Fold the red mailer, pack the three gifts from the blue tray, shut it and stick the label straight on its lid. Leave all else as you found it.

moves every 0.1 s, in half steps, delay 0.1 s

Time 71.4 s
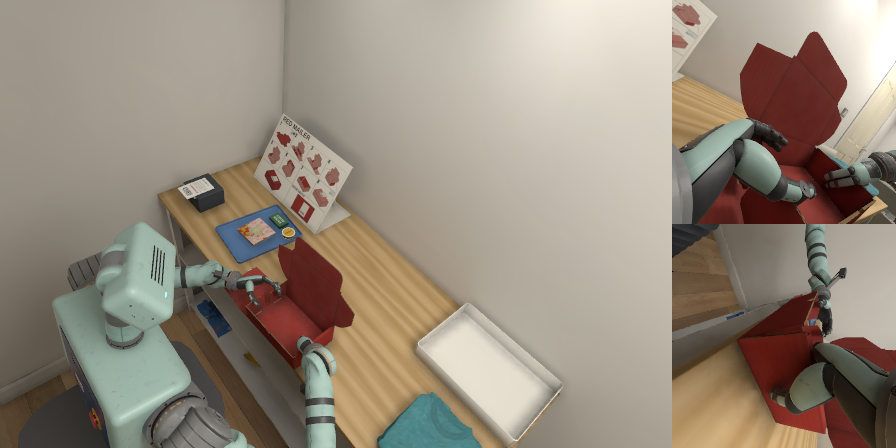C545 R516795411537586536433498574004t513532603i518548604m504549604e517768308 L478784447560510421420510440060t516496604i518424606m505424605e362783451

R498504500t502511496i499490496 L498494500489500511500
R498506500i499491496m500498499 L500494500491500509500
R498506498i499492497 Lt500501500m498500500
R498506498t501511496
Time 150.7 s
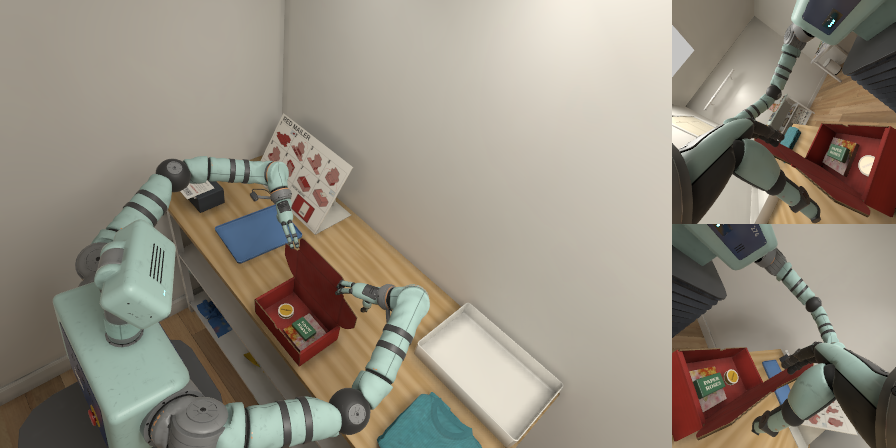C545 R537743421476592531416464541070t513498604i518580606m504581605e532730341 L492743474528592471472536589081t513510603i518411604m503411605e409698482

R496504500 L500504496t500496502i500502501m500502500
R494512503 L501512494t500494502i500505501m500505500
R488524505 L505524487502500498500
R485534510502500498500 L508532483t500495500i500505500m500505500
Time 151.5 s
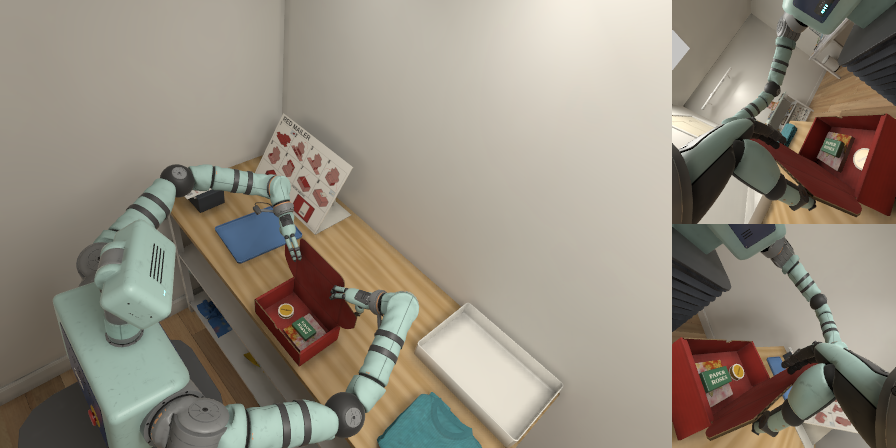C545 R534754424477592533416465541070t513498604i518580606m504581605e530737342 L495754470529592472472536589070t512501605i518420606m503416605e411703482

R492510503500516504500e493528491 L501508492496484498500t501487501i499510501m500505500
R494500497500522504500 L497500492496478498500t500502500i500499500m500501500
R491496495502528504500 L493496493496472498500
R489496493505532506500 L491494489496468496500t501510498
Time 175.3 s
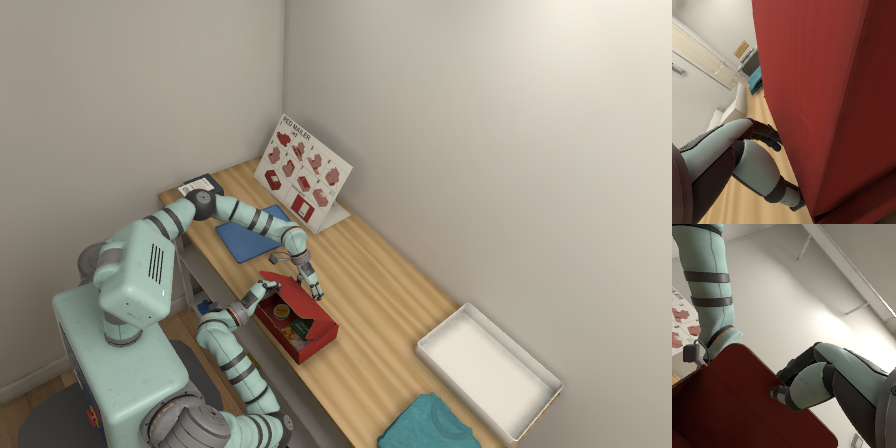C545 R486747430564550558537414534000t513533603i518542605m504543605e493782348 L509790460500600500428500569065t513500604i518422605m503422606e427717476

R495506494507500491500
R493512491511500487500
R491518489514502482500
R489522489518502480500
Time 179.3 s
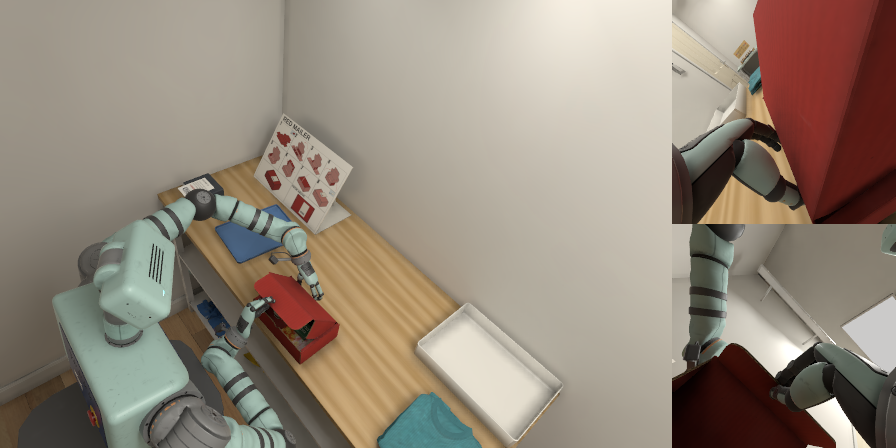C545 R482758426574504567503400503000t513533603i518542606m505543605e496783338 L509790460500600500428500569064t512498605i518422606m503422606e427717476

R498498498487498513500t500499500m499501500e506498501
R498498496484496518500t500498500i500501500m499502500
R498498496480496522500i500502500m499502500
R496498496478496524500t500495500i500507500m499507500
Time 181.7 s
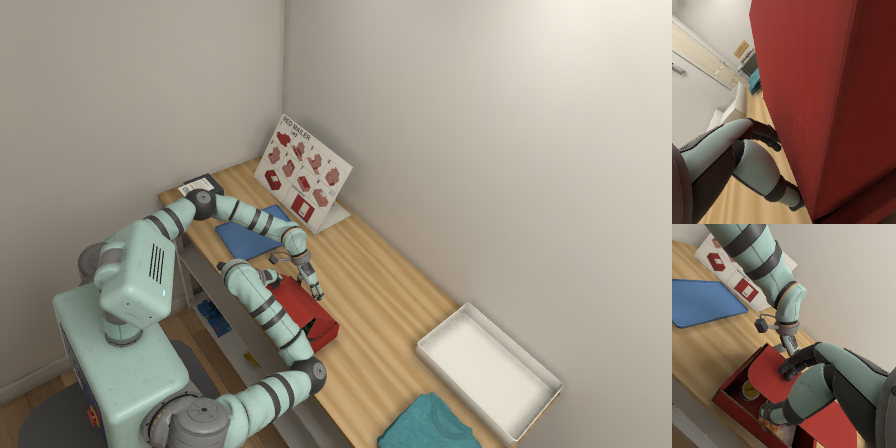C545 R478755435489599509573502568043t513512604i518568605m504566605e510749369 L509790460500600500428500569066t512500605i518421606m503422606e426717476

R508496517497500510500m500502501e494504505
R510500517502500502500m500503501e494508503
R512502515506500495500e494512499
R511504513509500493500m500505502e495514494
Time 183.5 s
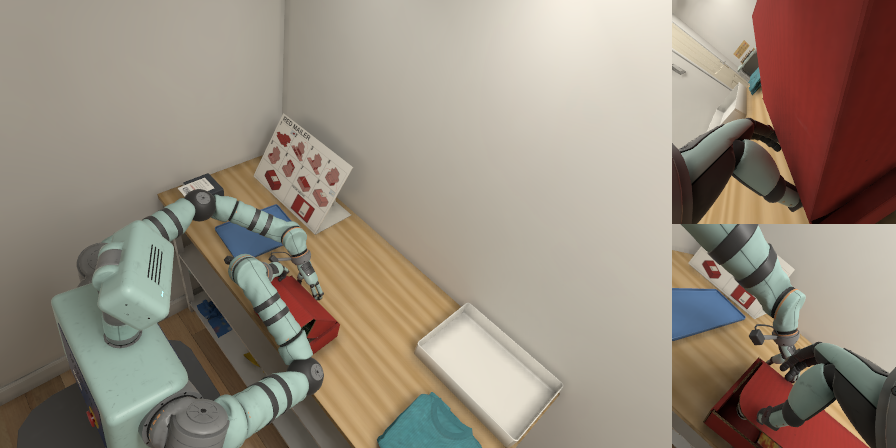C545 R481755441493598517573493568052t513506604i518574605m504567604e509752369 L509789460501600500428500569066t511500605i517421605m503422606e427717475

R507534505516500482500m499533499 Lt505501500
R507536505511500487500m499535500 Lt507501500i503499500
R507536505507500491500m499537500 Lt508502500
R509534505506500495500m499539500 Lt510502500
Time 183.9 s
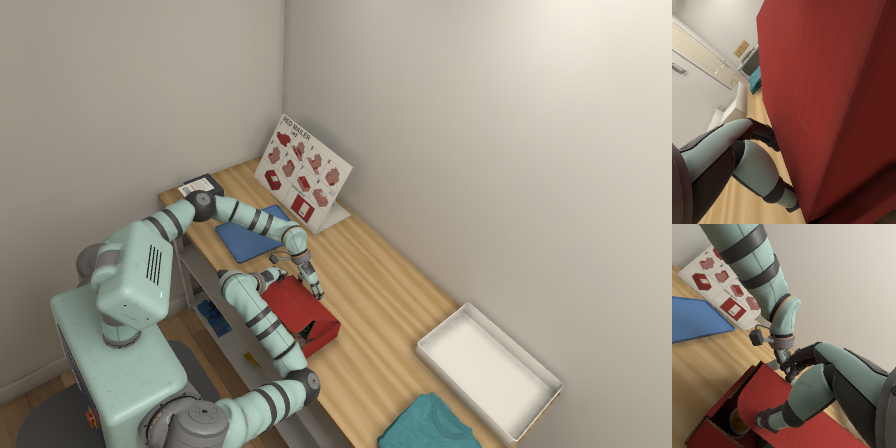C545 R481759441507595530571474565053t513503604i518574605m504564601e508757365 L509789460500600500427500569064t508499604i515422605m503422606e427718475

R505530506t500502500m500514499
R498516498504500498500m500483502 Lt505501500
R498514496t500503500m500478503 Li499500501
R500514498t500504500m500483501 Lt503501500
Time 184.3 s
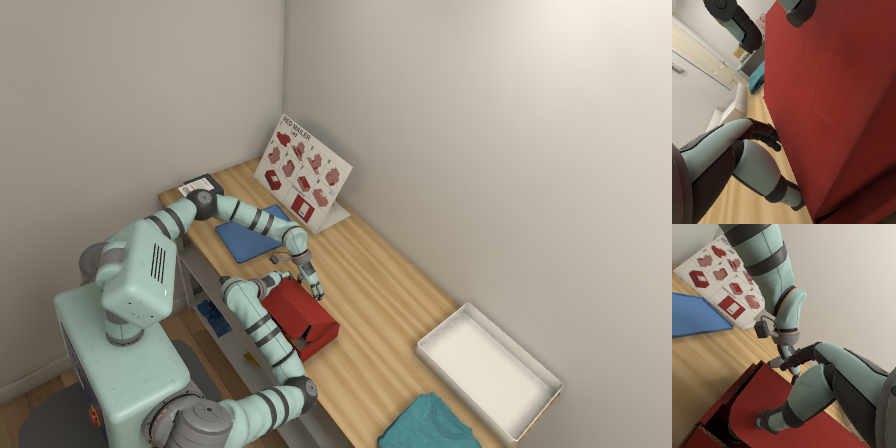C545 R483765443510594533571470564068t512502604i518574605m503592604e506763362 L509790460500600500428500569066t515500604i519421605m503422606e427717476

R502514502t500504501
R504514504500500502500m500496500 Lt502500500
R506514503498500502500t500504501
R504514504498500502500t501505501 Lt501499500
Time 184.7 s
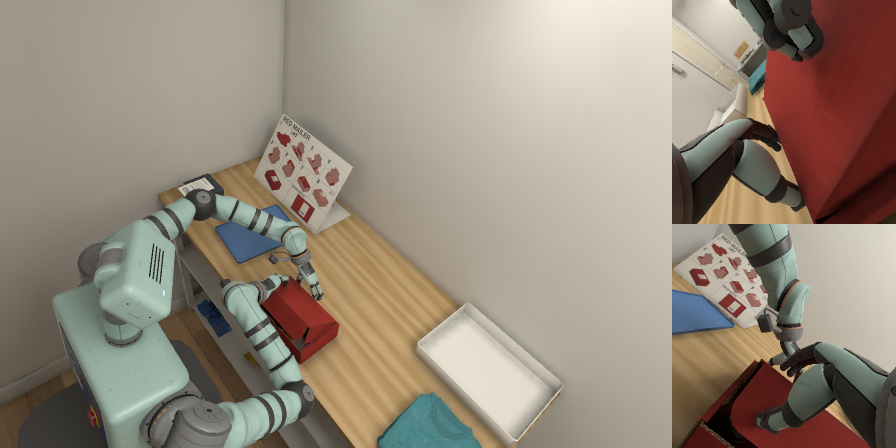C545 R483768443509594533571471564060t512502604i518574605m503575605e504766360 L509790460501600500428500569067t515501604i518421606m503422606e426717476

R504512504498500502500e502502496
R506510503496500502500t501506500e508494497 Lt501499500
R506508503496500502500e508494499 Lt501499500
R504506502t501507500e504498498 Li500500499
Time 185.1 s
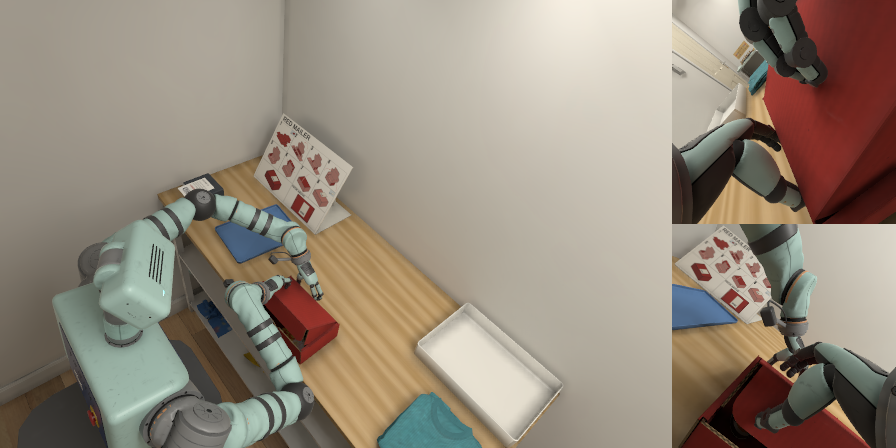C545 R484771444507595530571475565059t513502605i518574605m503574605e504766360 L509790460501600500428500569066t514500604i518421606m503422606e426717476

R502504500500500500500t500506500 Lt501499500
R502500500
Lt501500501
hold
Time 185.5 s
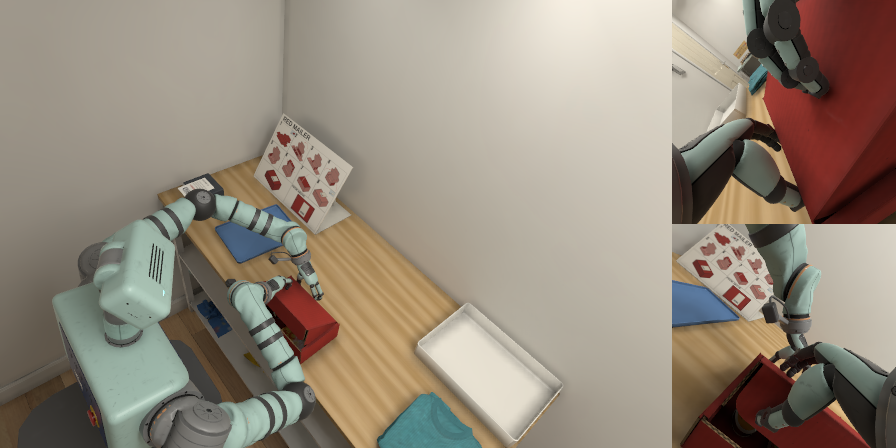C545 R485773445505596529572477566057t513504604i518574605m503574605e505765360 L509790460501600500428500569065t513500604i517422605m503422606e426717476

Lt501500500
Lt501499500
R500500498502500498500
R500502498504500496500 Li501500501
R498506496506500495500
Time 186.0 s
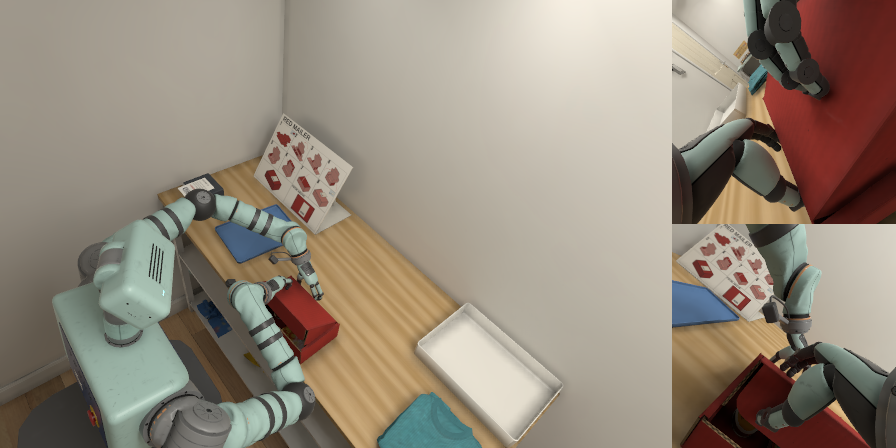C545 R485773445506596529571476566057t513505604i518574605m503574605e505765360 L509790460500600500428500569066t513500605i517422605m503422606e426717476

R495512494505500493500
R493516493507500491500
R493516493507500489500m501498500
R493514489501500492500
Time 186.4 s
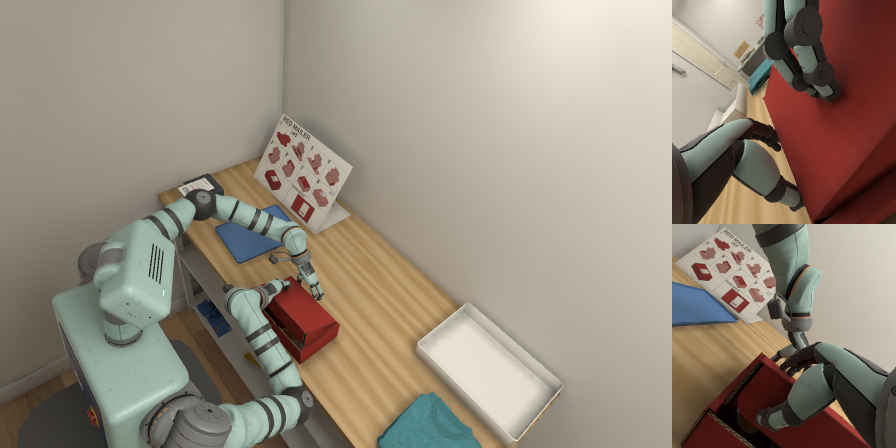C545 R484775444510594533570469565058t513505604i518574605m503576605e504768358 L509790460500600500428500569066t513500605i518421606m503422606e427717476

R490512485491502495500
R488512483480504500500t499505501m500495501 Li500501500
R488508481472506503500
R488508481470504505500t499504500m499497500 Lt500499500
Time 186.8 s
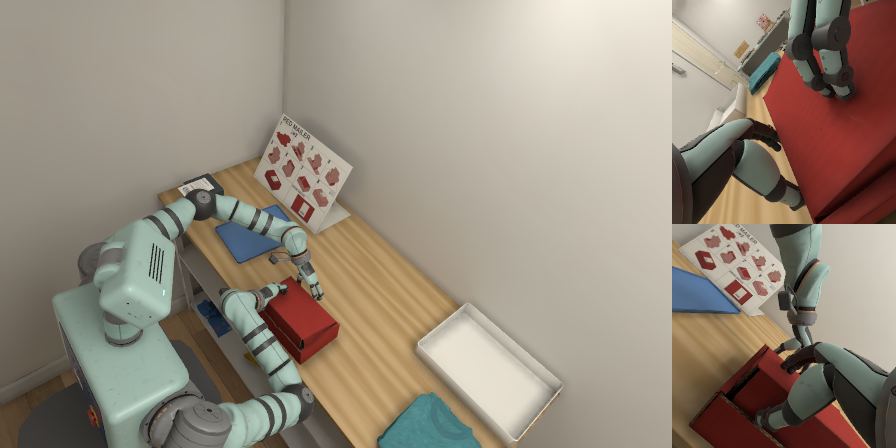C545 R482778441513596525570473566061t513504605i518576605m505580605e504767359 L509790460500600500428500569066t513500605i518422606m503422606e427717476

R490510485477502506500t500506500i500495501 Lt499500500
R493514489485502508500t501506499i500494500 L500492500
R495516492491502507500t501506499i500493500m499496500 L502484502
R498514496494500505500t500505500m500495500 L499468508
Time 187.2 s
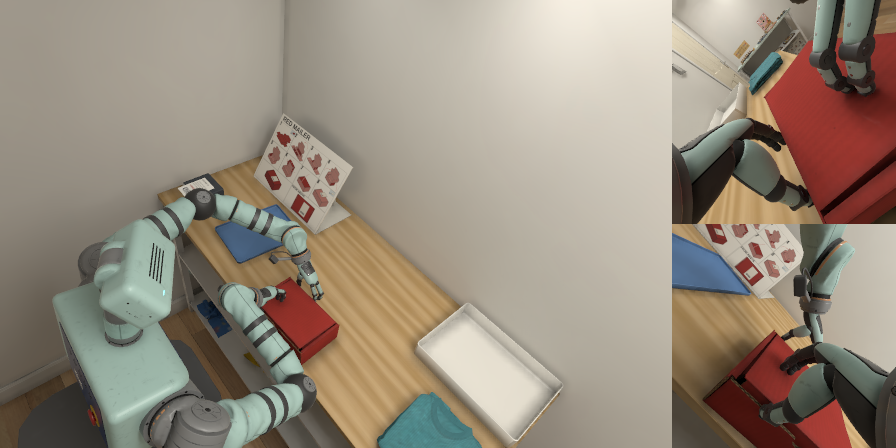C545 R480782438510599510573486567052t513511605i518573605m504578605e505762363 L509789460501600500428500569065t513500605i518422606m503422606e426717476

R500512496496500504500t500504500i500493500 L495450515
Rt500503500i500494500 L488438519
R500508498t500501500i500496500m500497500 L484434520
R500496500t500501500i500498500 L487450513
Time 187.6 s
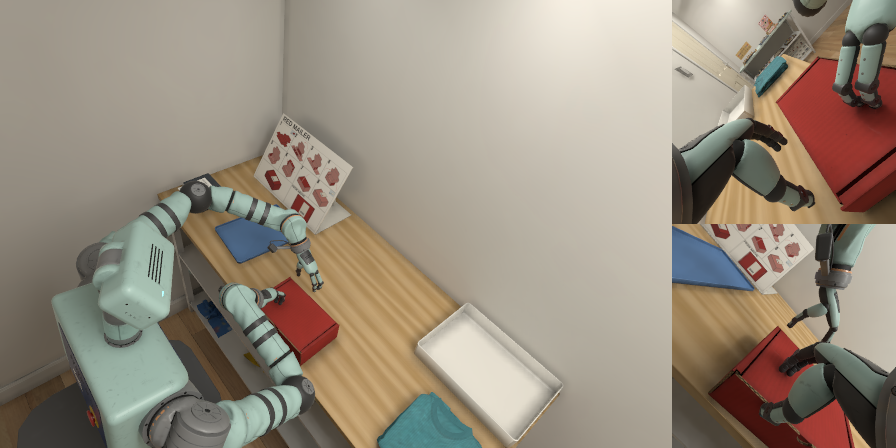C545 R480783438508599508573489568049t513512605i518570605m504576605e505763363 L507778464501600500427500569065t513500605i518422606m503422606e424711477

R500484498t500499500i500499500m500499500 L491472507
R500470498t500501500i500499500m500498500 L496486502
R498460498t500493500i500505500m499500500
R498466498 L498496496
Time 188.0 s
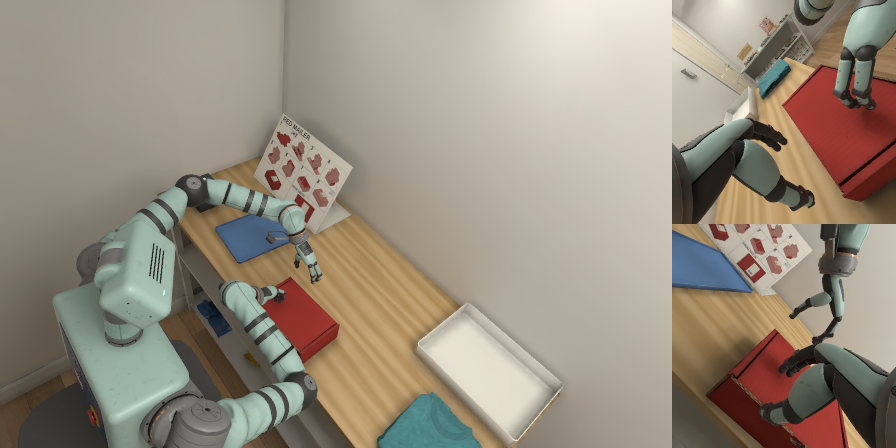C545 R480779438507599507573490568048t513511605i518569605m504574605e506761364 L506773466501600500428500569065t513500605i518422606m503422606e421707478

R500476498
R500486498
Rm501500500
hold
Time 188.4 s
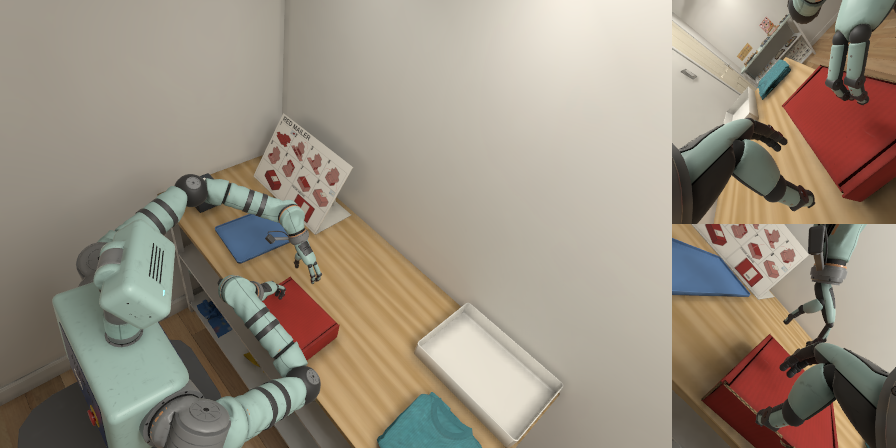C545 R480775438507599507573490568056t513505605i518573605m503574605e507757366 L506773466501600500428500569065t513500605i518422606m503422606e421707478

hold
R507494491504496496500t500505500i500495500m500495500 L485496508500496498500t500495500i500503500m500505500
R516490484509492491500 L468492519499490494500t500490500i500509500m500510500
R528486477519486486500i500495500m500495500 L443490536499484490500t500489500i500510500m500512500
R539482470524480479500t500504500i500495500m500495500 L423488550501480486500t500489500i500510500m500512500
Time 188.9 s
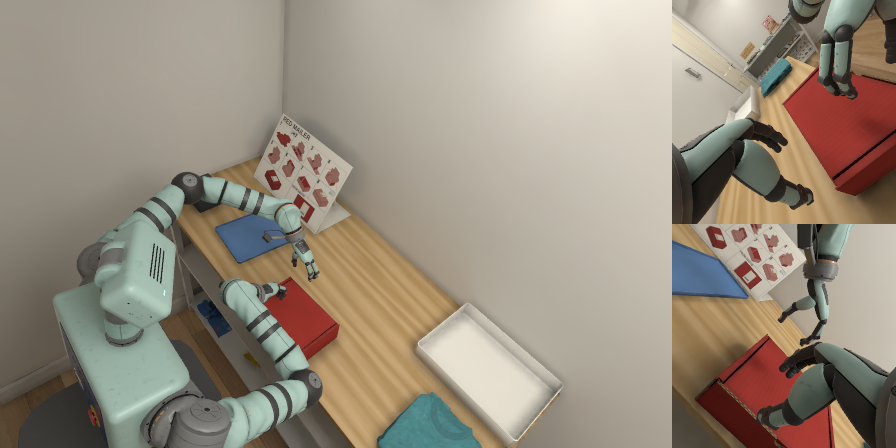C545 R482775437510599511570485569050t513508605i518570605m504571605e509758363 L503772468503600500425502566058t513496605i518425606m504426606e417706480

R544478463528478477500t500504500i500495500m500495500 L411486557500476482500t500490500i500511500m500512500
R548478461530476475500t500504500m500496500 L408486560498474482500t500490500i500510500m500506500
R550480461530476475500t500502500m500499500 L406488562498474482500t500497500m500505500
R552482462530476475500t500510498i499493499m500497499 L406488562498474482500t500497500
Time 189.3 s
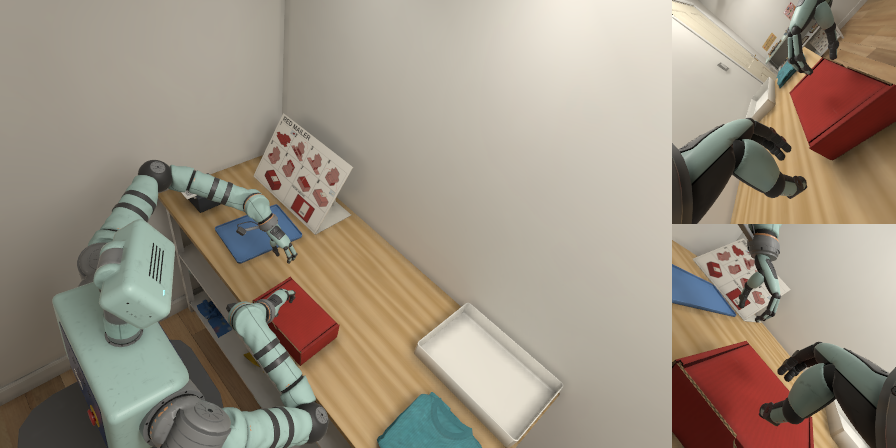C545 R492770431522592533554460574041t513512605i518565605m504566605e514766344 L485770481516599501416513552032t513484605i518439606m504440606e392704487

R552482462532476475500t500501500i500499500m500499500 L406488562498474482500t500498499i500503499m500503499
R552480460532476475500t500508499i500495500m500497500 L408488562500474482500t500492499i500506499m500504499
R550480461532476475500t500497501i500504501m500501501 L408488562500474482500t500499500i500501500m500501500
R551482465530474475500i500503500 L408488562498474482500t500500501i500498500m500499500
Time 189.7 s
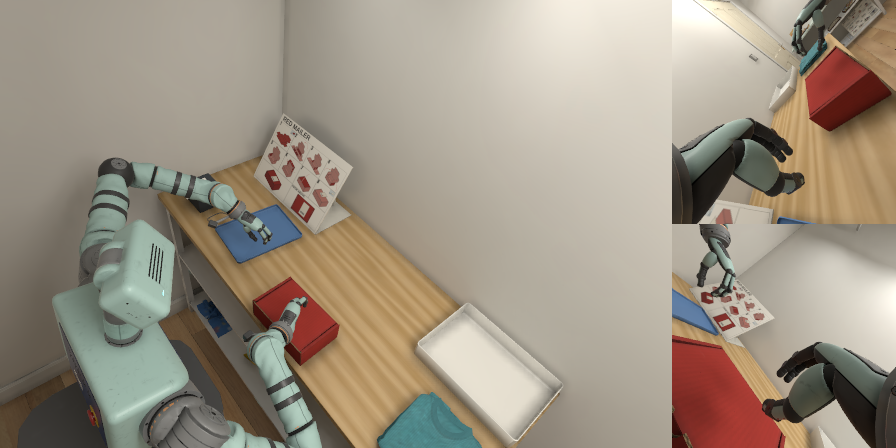C545 R504766424530577557531436570033t513517604i518561605m504564605e516769318 L465768495529596505409526534023t513479604i518444605m504443605e366704485

R547488471518474480500m500501500 L408490562498474482500t500502500i500497500
R542492478507472485500e528438443 L408494562500474482500
R533500489491470489500e551400471 L406502560498474482500
R526506497477468492500e564370497 L405510558498474482500
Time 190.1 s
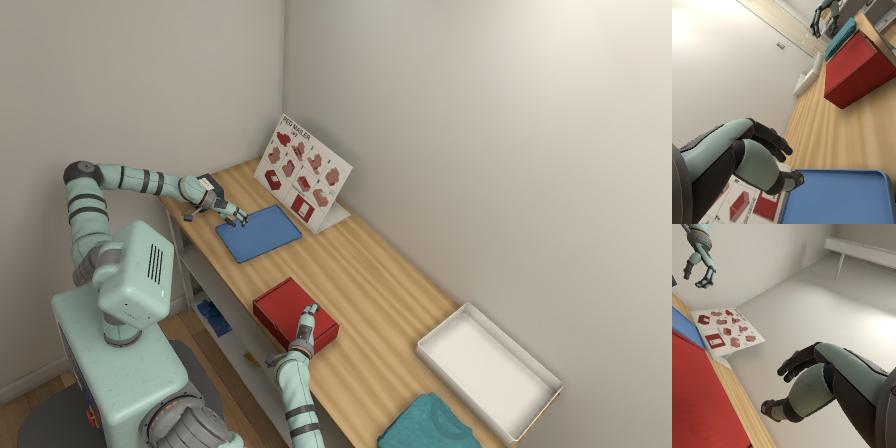C545 R514763418527563573506424564037t513515605i518564605m504564605e519760300 L444766509540591512409538515024t513479604i518442605m504442605e348704478

R522506502472470497500e562346520 L405514558500472482500
R522508502468470497500e552334537 L405516558500472482500
R524506502466470498500e533344549 L405514558500472480500
R524506502466470498500 L403516558500472480500
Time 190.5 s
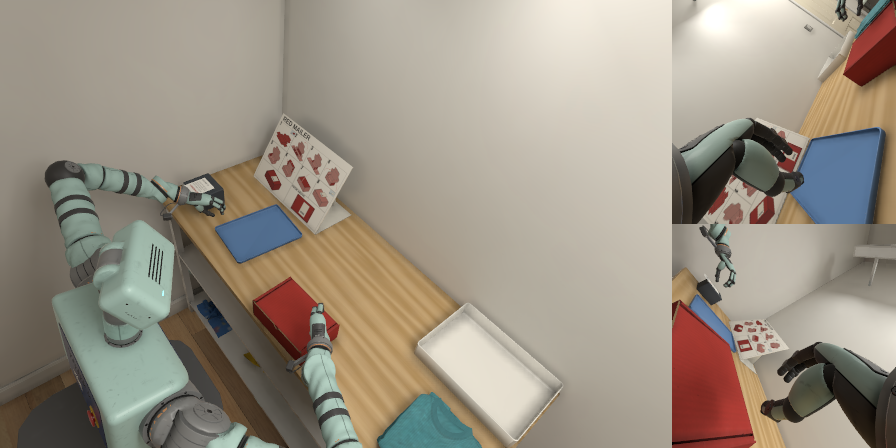C545 R518766418514576564486438577037t513515605i518564605m504564605e532729303 L424769522549585520414551497024t513479604i518442605m504442605e341700473

R522506502465470496500 L403516558500474482500
R520508502463470496500 L407516556500474482500
R520508502463468496500 L407516556500472482500
R519508504465468496500e498466559 L407516556500472482500
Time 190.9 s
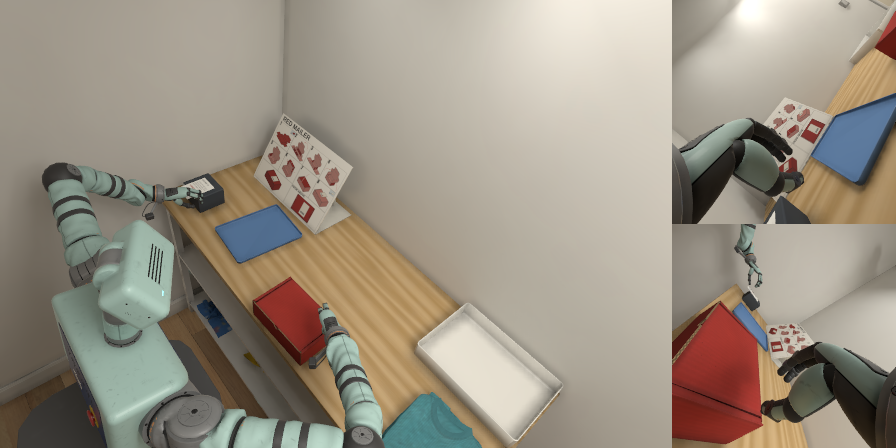C545 R523768419504590544466459585037t513514605i518564605m504564605e534705315 L403772536556577530425563480024t513479604i518442605m504442605e340702473

R519508504465470496500e500492556 L411518553500472482500
R518510502465470496500e500504558 L421522550500474482500
R516510502467470495500e500516558 L444530544500476484500
R516510502470472497500e498520559 L469538535499478486500
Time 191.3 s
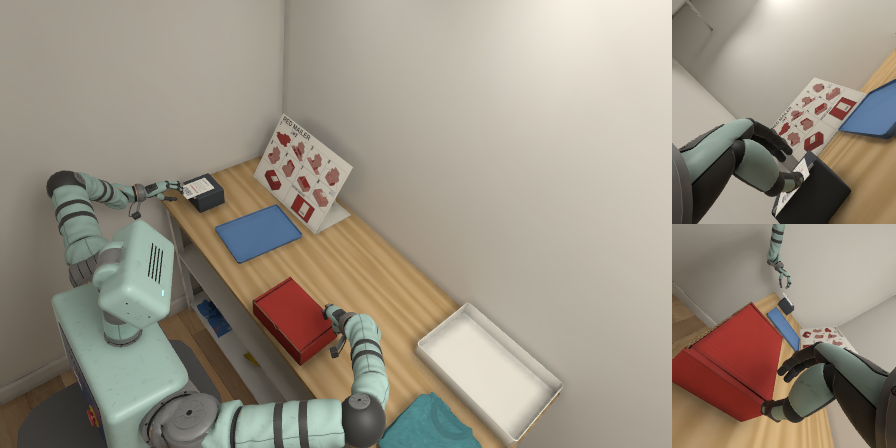C545 R528771419499598520445483582037t513514605i518564605m504564605e534701327 L383776549559569542440572466024t513479604i518442605m504442605e339711474

R512506503476478497500e497520549 L492530523499484490500
R508504501484486498500e498518536 L505520510499490494500
R504502496492492499500e498512518 L508508499
L504500496
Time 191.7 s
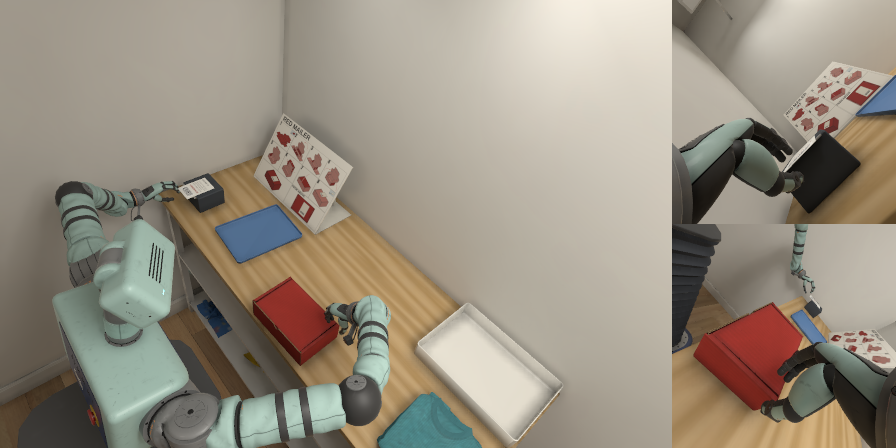C545 R531773420499600501432499574037t513514605i518564605m504564605e533705337 L379783555559565549450576459024t513479604i518442605m504442605e341721476

R498496496
hold
hold
hold
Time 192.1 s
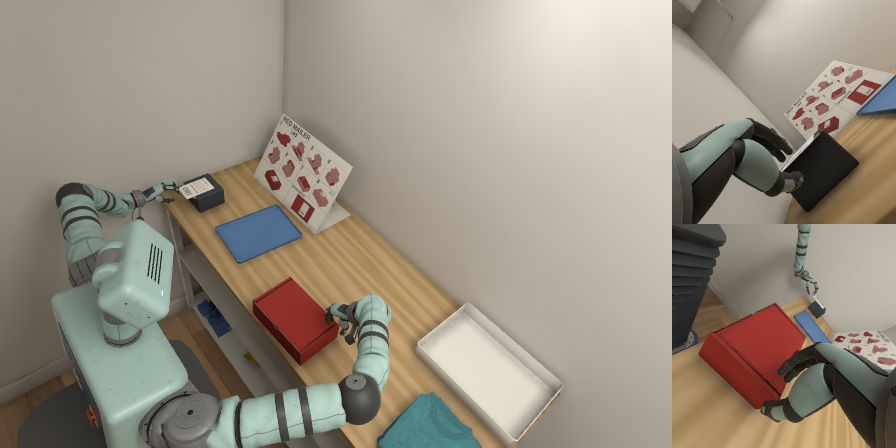C545 R531773419500600500431500573037t513514605i518564605m504564605e533706337 L380784555559565549450576459024t513479604i518442605m504442605e341721476

hold
hold
L500494496
R500496496 L502494498
L502494498
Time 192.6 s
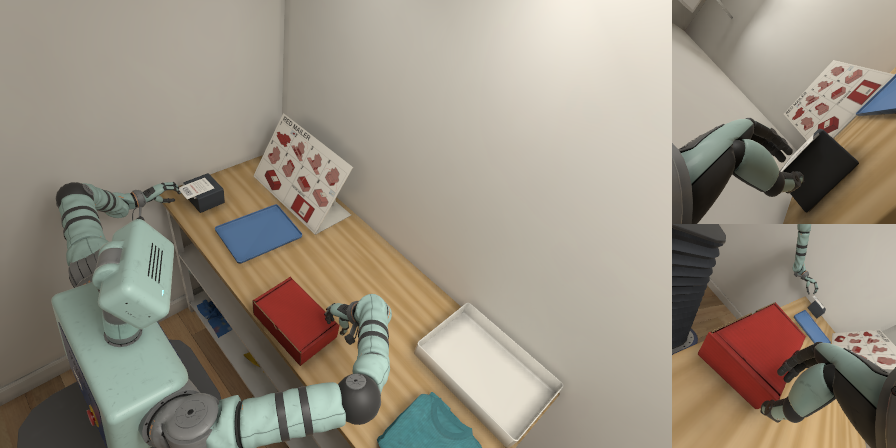C545 R531774419500600500431500573037t513514605i518564605m504564605e533706337 L380784555559565549450576459024t513479604i518442605m504442605e341721476

hold
hold
L508498503
L517498512
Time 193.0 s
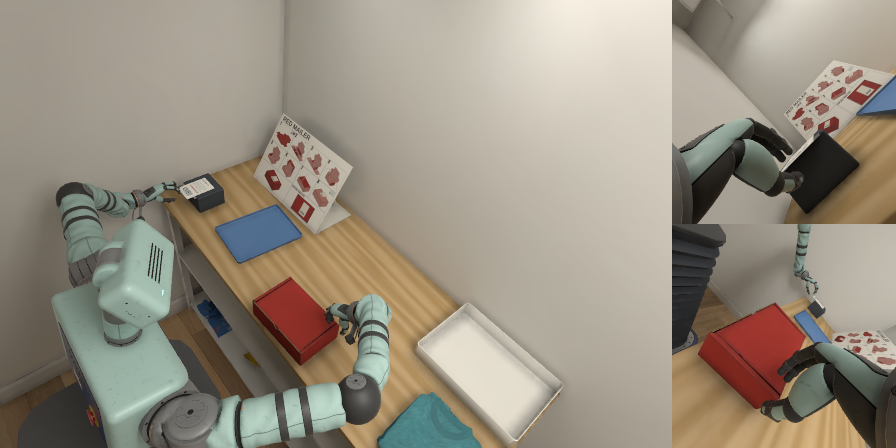C545 R531773419500600500431500573037t513514605i518564605m504564605e533706337 L380784555559565549450576459024t513479604i518442605m504442605e341721476

L524498518502498500500
L526498519
L522496514
L513494509
